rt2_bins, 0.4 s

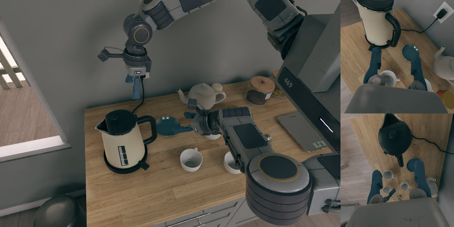R 518 -192 351, 17 4 -98, 21 -98 0, 72. L 366 -126 237, 63 -53 -56, -64 -77 0, 66. Base. Camera 492 322 755, -13 -69 -72, -99 16 3

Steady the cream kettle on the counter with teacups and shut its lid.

1 128 128 128 128 128 128 0 128 128 128 128 128 128 22 128 128 128
